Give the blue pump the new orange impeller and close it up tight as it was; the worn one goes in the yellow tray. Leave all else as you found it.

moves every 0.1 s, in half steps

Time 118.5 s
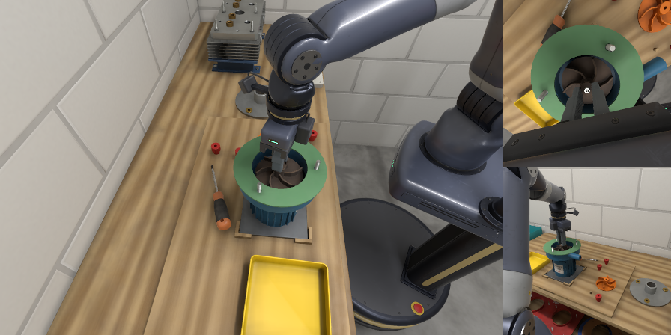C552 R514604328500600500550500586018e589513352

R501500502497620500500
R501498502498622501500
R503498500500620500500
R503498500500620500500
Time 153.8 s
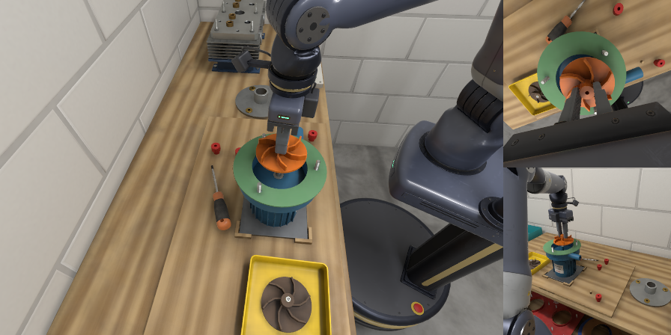C552 R514594330500600501521499598024e592512353

R502538490498496501500
R504522502
hold
R501498502
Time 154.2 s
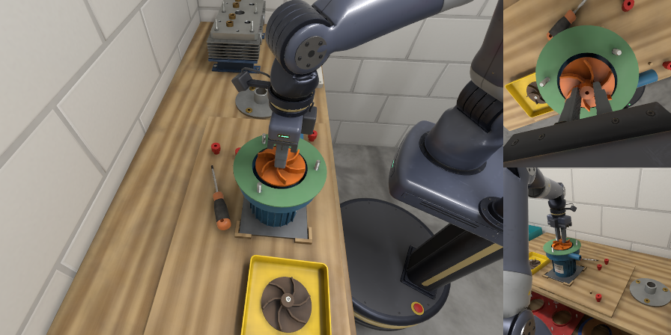C552 R514600328500600500519500598024e591513352

hold
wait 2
R501504502
R501508502500498500500
R503514503
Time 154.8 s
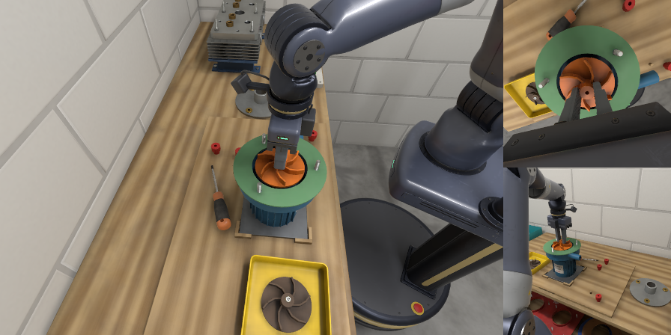C552 R514601328500600500519500598024e590513352

R503516503
R501516502
R501516502
R503516500
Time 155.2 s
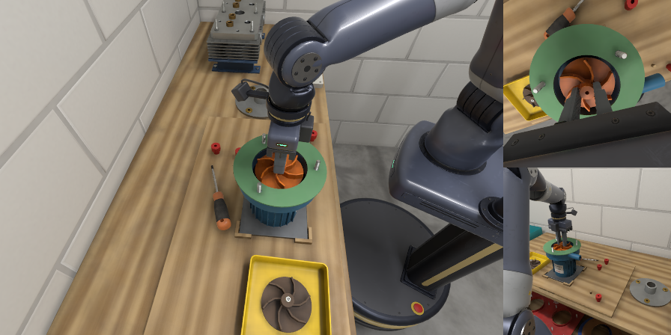C552 R514605329500600500518500598024e589514352

R503516500
R501516502
R501516502
R501514502
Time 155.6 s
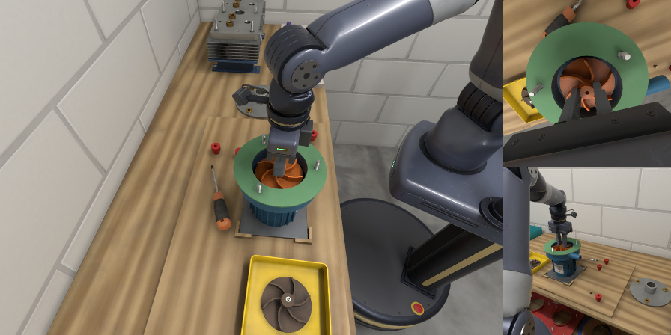C552 R514607328499600500518500598024e588514351

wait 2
R501504502
R501496502
R501494502
hold
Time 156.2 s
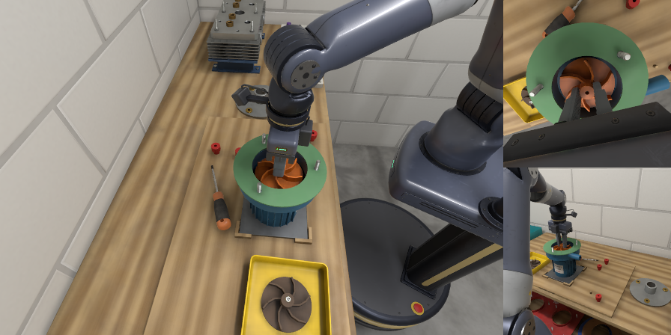C552 R514607328500600500518500598024e588514351

hold
R503494503500500500510
hold
hold
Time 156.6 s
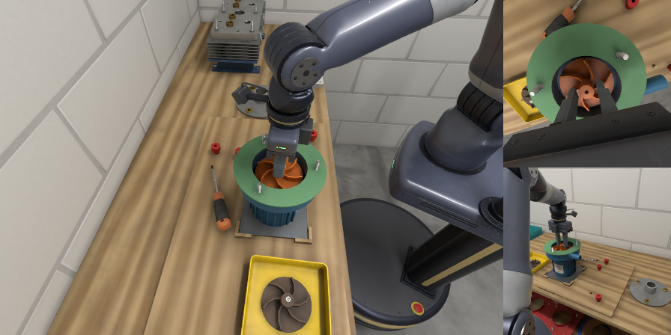C552 R514607329500600500518500598034e588514351

R503500500
R503488500
R503464500
R502438493500496500500
